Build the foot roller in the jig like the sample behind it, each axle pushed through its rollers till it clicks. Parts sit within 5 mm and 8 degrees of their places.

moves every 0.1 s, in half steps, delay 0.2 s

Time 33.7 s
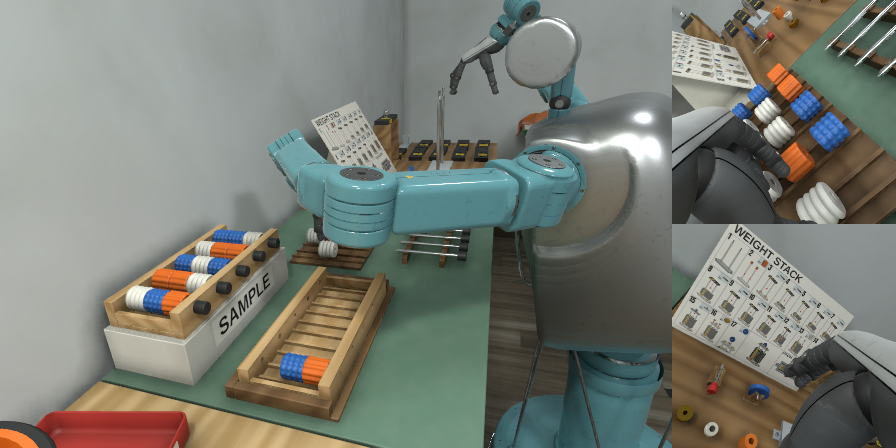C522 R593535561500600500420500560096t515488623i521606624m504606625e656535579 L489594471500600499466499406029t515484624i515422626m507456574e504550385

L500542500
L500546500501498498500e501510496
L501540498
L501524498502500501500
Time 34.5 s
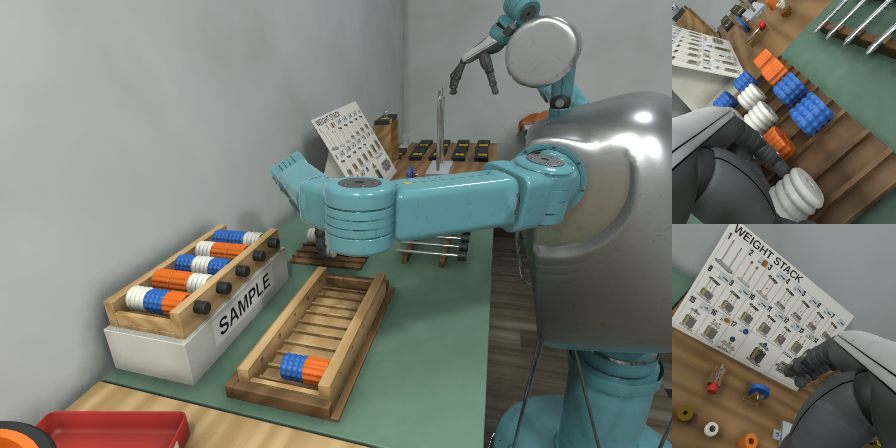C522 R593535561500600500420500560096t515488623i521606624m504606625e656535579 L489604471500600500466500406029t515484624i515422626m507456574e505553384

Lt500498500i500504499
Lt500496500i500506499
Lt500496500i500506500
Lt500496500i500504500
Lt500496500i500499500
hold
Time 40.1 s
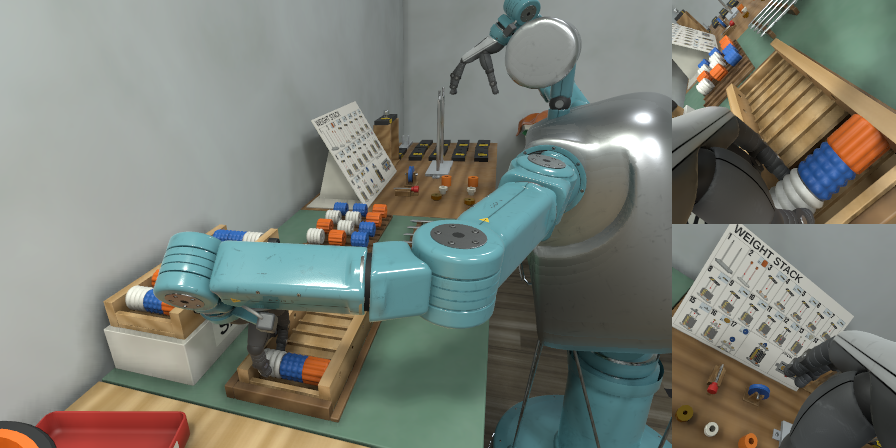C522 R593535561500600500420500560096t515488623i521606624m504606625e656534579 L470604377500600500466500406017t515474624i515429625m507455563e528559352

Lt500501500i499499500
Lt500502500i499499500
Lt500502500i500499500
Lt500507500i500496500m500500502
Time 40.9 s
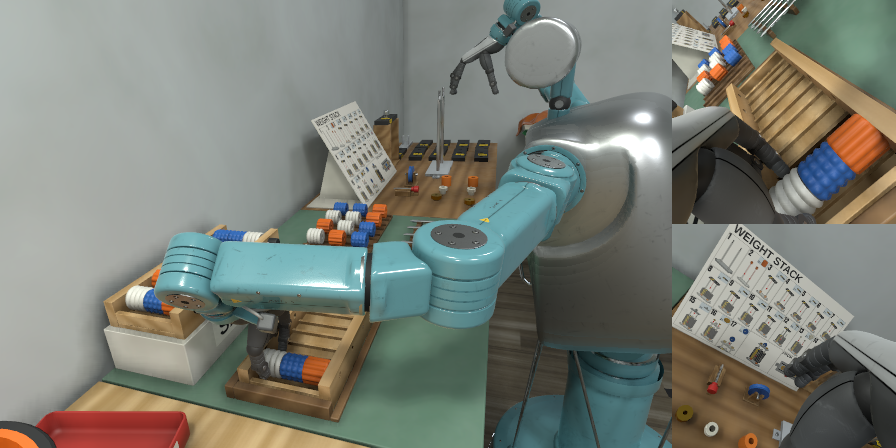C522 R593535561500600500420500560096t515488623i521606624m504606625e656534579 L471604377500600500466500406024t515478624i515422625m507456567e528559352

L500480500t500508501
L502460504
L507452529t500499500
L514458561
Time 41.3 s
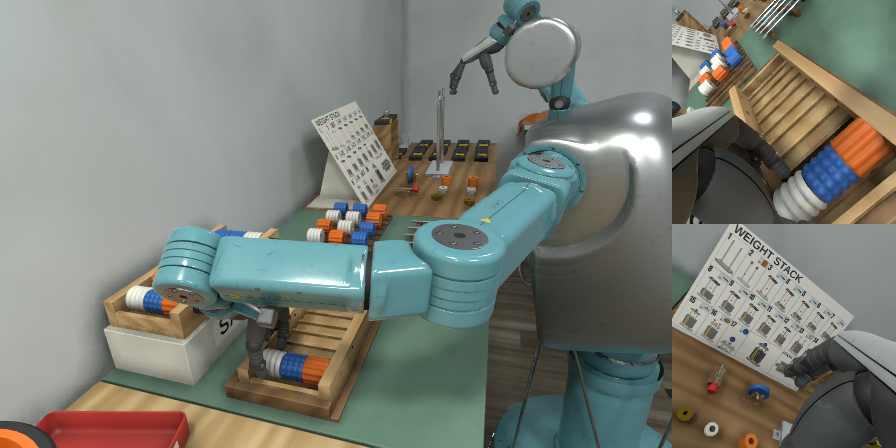C522 R593535561500600500420500560096t515488623i521606624m504606625e656534579 L471602377500600500466500406029t515484624i515423625m507457573e528559352

L518476586
L521492599501500498500
L521500602
L523502603
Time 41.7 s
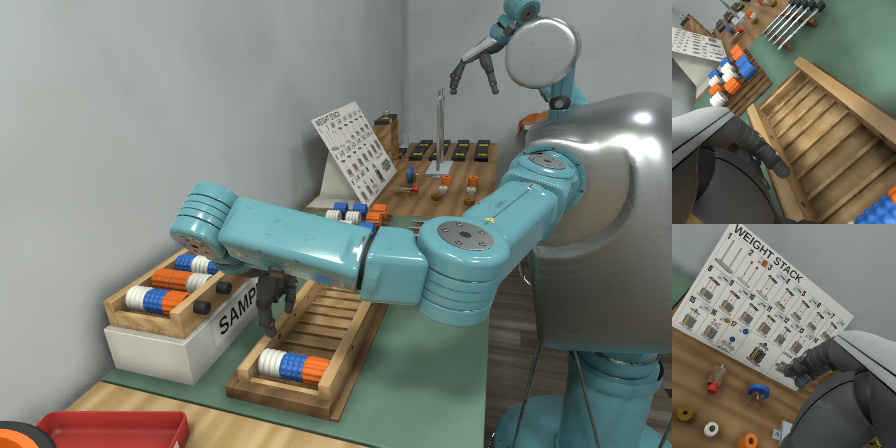C522 R593535561500600500420500560096t515488623i521606624m504606625e656534579 L474594391500600499466499406029t515484624i515424625m507456574e528559352

L524500604
L524500604
L523502603
L523500603
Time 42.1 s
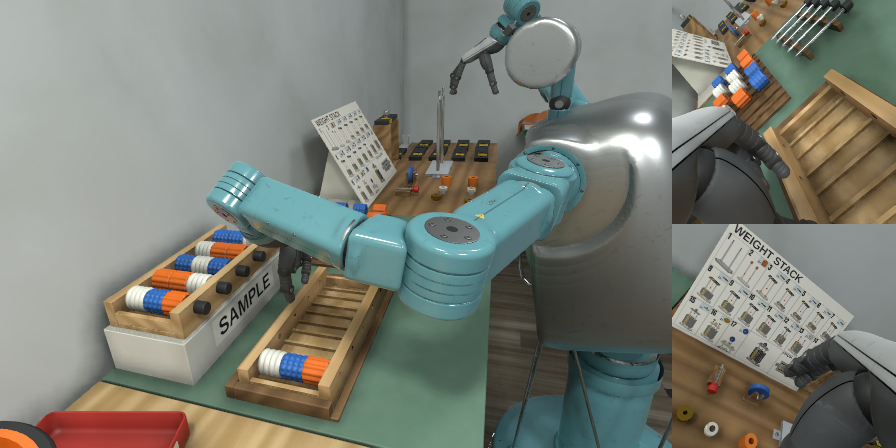C522 R593535561500600500420500560096t515488623i521606624m504606625e656534579 L478594413500600499466499406029t515484624i515424625m507456574e525558354

L523500603e466486534
L523500603e464482540
L521500602e461482549
L521502602e463482550
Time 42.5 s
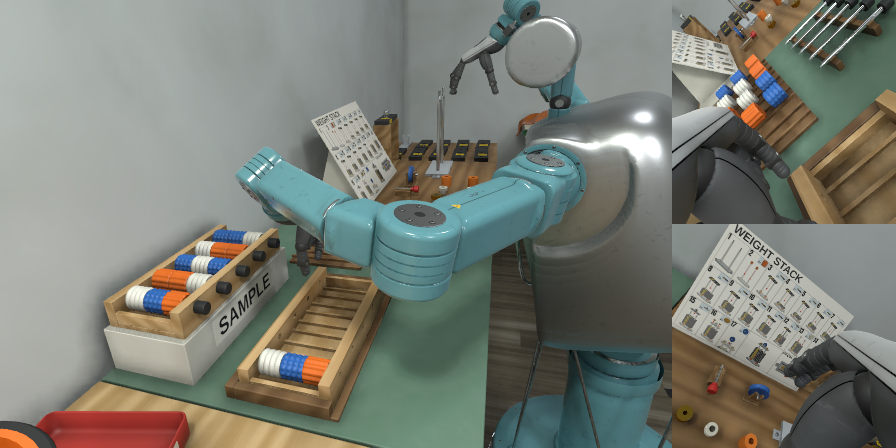C522 R593534561500600500420500560096t515488623i521606624m504606625e657534579 L483594436500600500466500406029t515484624i515424625m507456574e519556361

L518500602
L514498604
L503500605
L490500604
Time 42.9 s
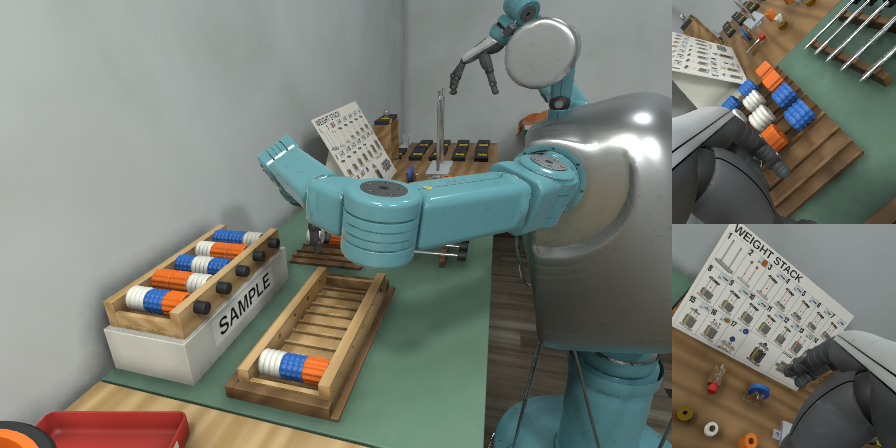C522 R593535561500600500420500560096t515488623i521606624m504606625e656535579 L487594455500600500466500406029t515484624i515424625m507456574e510552373

L478502600
L472500595
L472500579e484490584
L476500559
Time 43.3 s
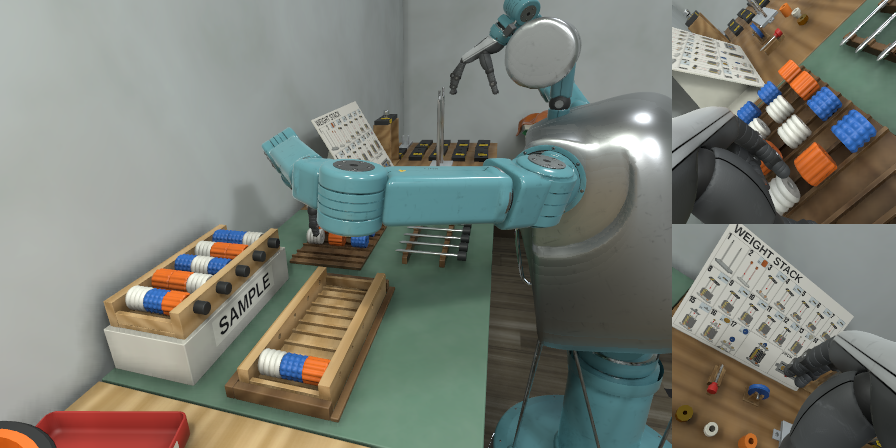C522 R593535561500600500420500560096t515488623i521606624m504606625e656534579 L485594480501600500466500406029t515484624i515424625m507456574e502549392

L487500531
L495500509
hold
hold
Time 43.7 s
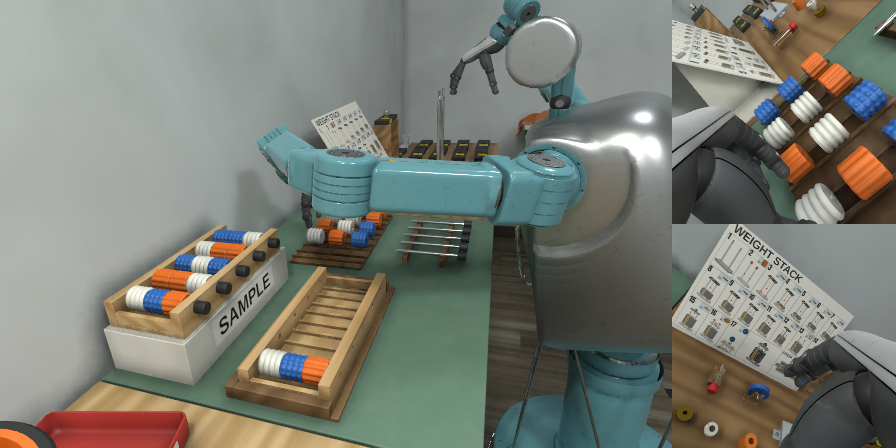C522 R593535561500600500420500560096t515488623i521606624m504606625e657534579 L481594491501600500466500406029t515484624i515424625m507456574e500548406

L500500500
hold
L500512500499500502500
L500532500
L500544500
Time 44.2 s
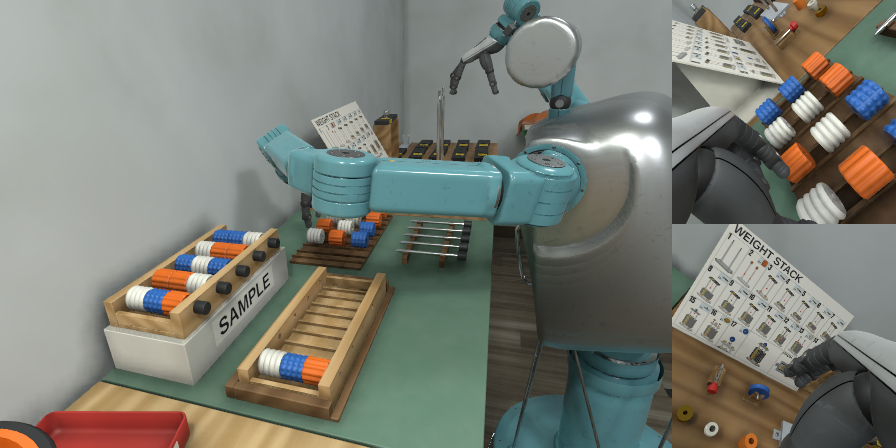C522 R593535561500600500420500560096t515488623i521606624m504606625e657534579 L481594491500600500466500406029t515484624i515424625m507456574e500548406

L500544500
L503534500
hold
hold
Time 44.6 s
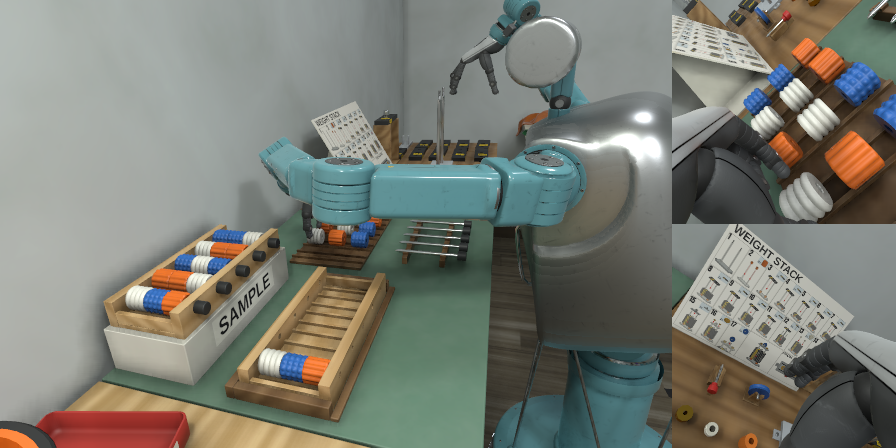C522 R593535561500600500420500560096t515488623i521606624m504606625e657534579 L481602491500600500466499406029t515484624i515424625m507456574e500552405

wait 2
Lt500497500i501503500
Lt500495500i501505500
Lt500495500i500505500
Lt500495500i500504500
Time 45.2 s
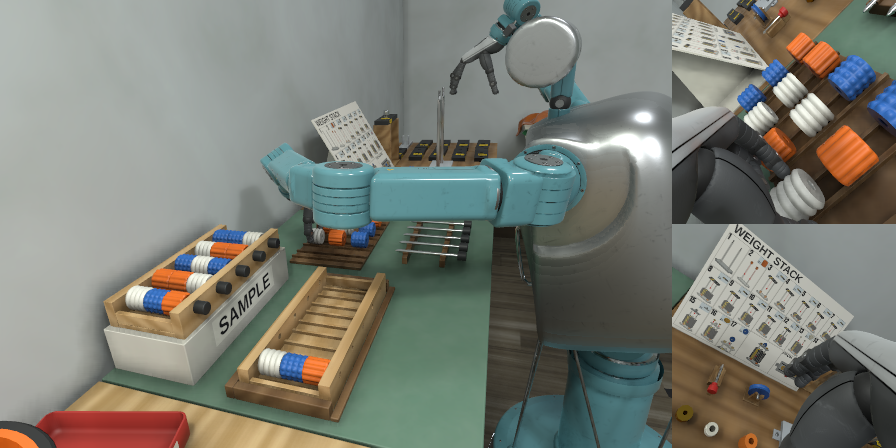C522 R593535561500600500420500560096t515488623i521606624m504606625e657534579 L481604491500600500466500406028t515483624i515424625m507456574e499553405

Lt500496500i500499500
Lt500496500i500499500
Lt500496500
Lt500497499i500504499
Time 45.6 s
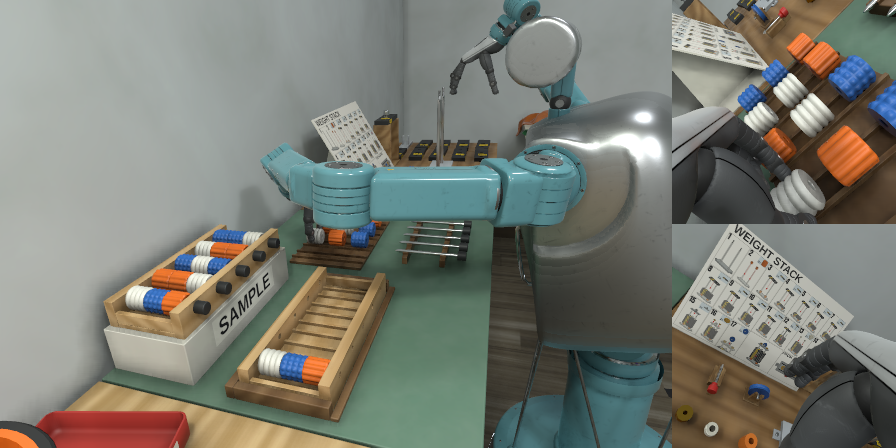C522 R593535561500600500420500560096t515488623i521606624m504606625e657534579 L481604491500600500466500406020t515477625i515428625m507456574e499553405

Lt500490498i501512498m500500498
Lt501482495i502519496m500500497
L500496500t502480494i503520495m500500497
L500476500t502479494i503520495m500500497
L501452496m500500497e503474497
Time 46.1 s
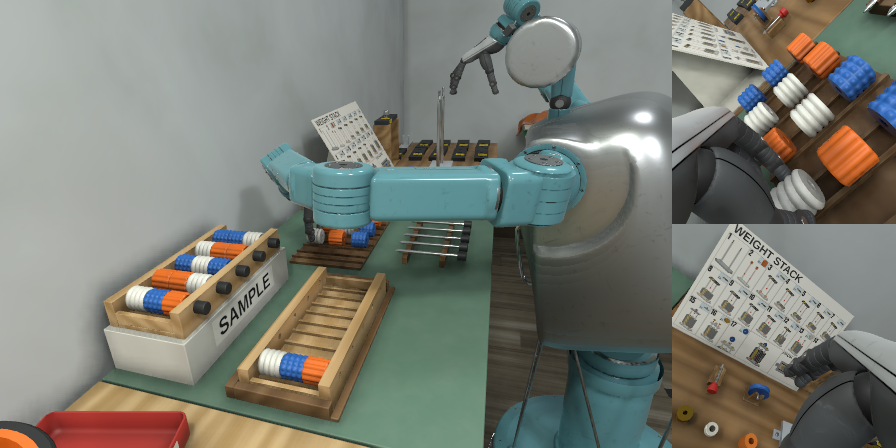C522 R593535561500600500420500560096t515488623i521606624m504606625e657534579 L481604491500600500466500406017t515475624i515430625m507456571e499553405

L510442472m500500497
L522446443m500500497
L530468418
L533490405m500500497
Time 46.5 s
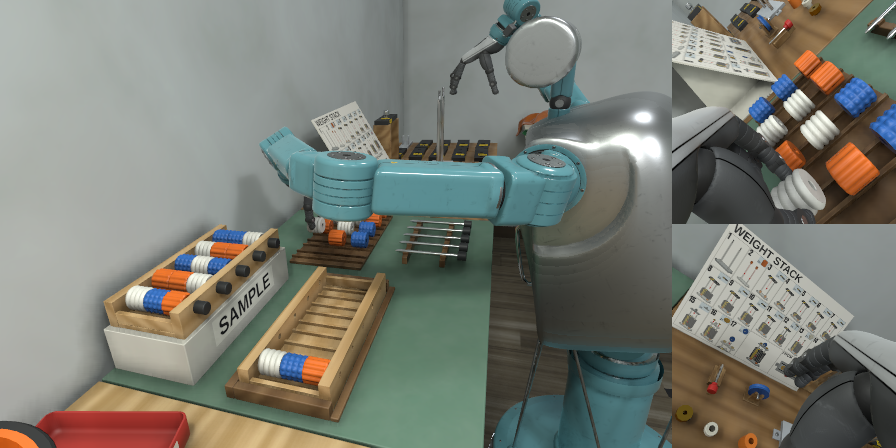C522 R593535561500600500420500560096t515488623i521606624m504606625e657534579 L483594487499600500466499406016t515474624i516430625m507456568e500548403

L529500398
L521500395
L512500393m500499498
L507500393
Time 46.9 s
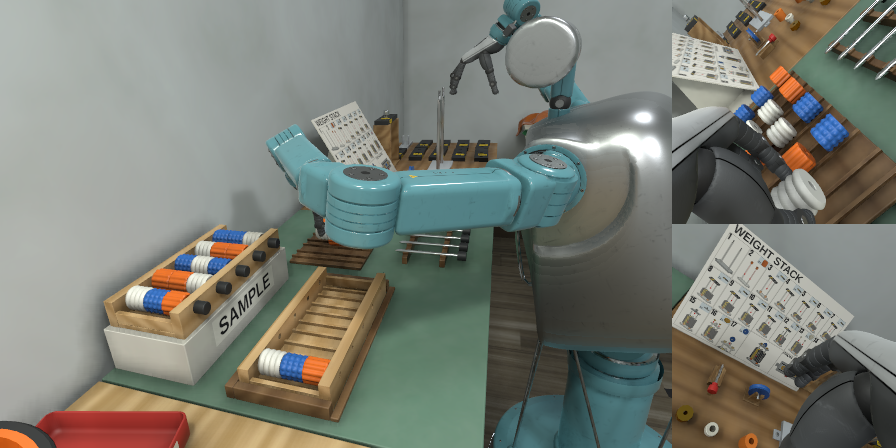C522 R593535561500600500420500560096t515488623i521606624m504606625e657534579 L488591469499600500466500406016t515474624i516430625m507456565e505550383

L502500392
L501502391
L500502392
L500500392
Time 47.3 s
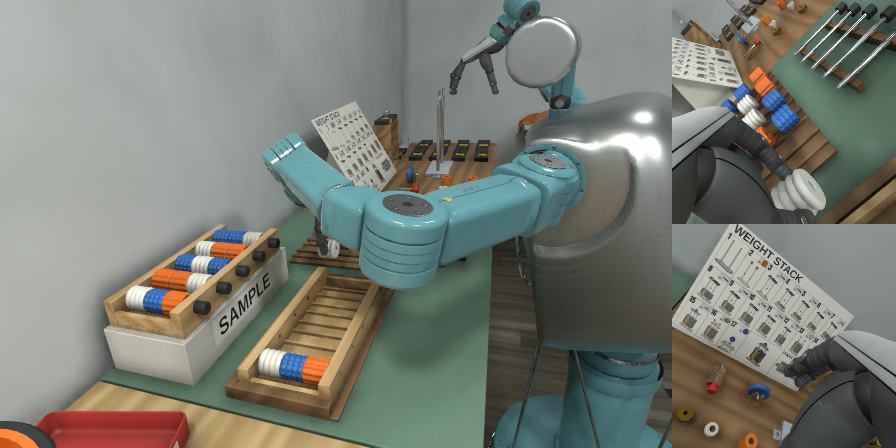C522 R593535561500600500420500560096t515488623i521606624m504606625e657534579 L490591443499600500466500406017t515474624i516430625m507455563e516554365

L500498392
L500500392e552524460
Re493504502 L498500394e547526466
L498500394e543522471
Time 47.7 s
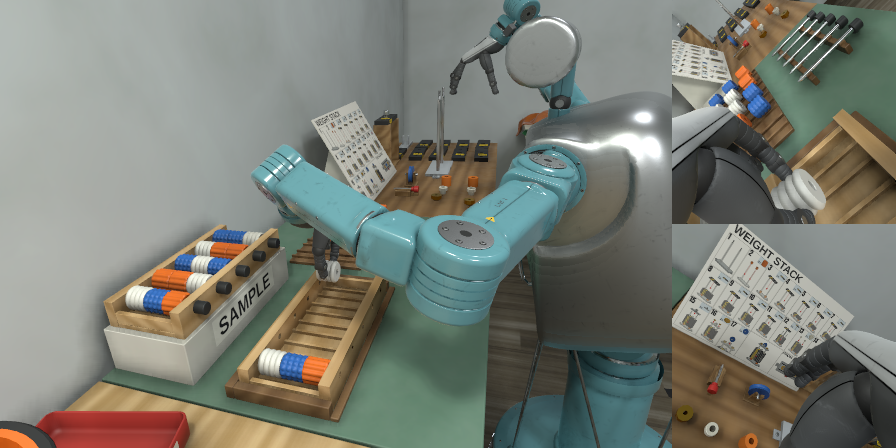C522 R593535561500600500420500560096t515488623i521606624m504606625e657534579 L491591419499600500466500406017t515474624i516430625m507455563e528558352

L500498392e539516475
L501502396e535514480
L499508418e526512485
L498512441t503479494e518510491
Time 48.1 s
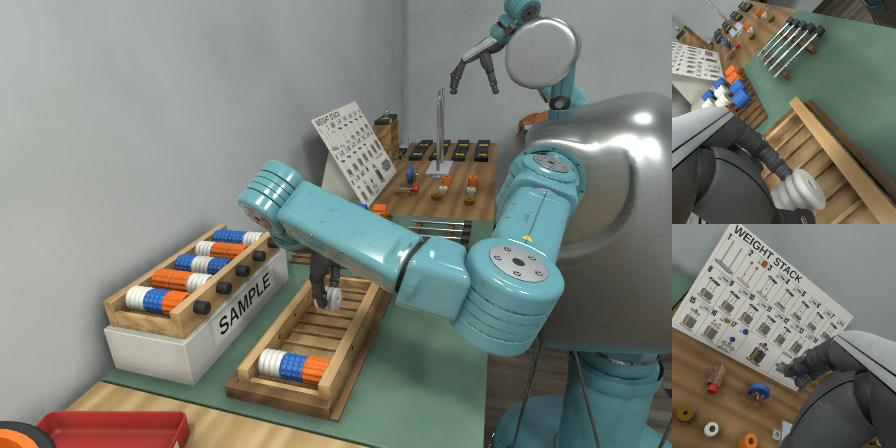C522 R593534561500600500420500560096t515488623i521606624m504606625e656535579 L491591396499600500466500406017t515474624i516430625m507455563e538563346

L497508469
hold
L500500500
hold
